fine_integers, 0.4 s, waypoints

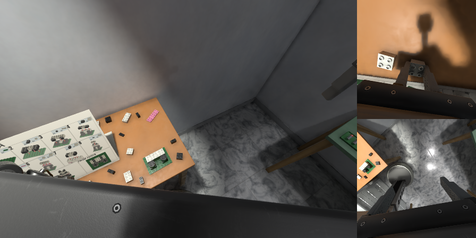R 371 -350 521, 0 0 -100, 18 -98 0, 110. L 149 505 18, 0 0 -100, -50 86 0, 30. Camera 120 7 738, 55 6 -83, 10 -99 0
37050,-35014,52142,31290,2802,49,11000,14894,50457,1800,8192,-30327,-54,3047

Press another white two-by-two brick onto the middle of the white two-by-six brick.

37057,-35044,52130,31295,2779,48,11000,16943,46813,4894,6139,-30819,-31,46
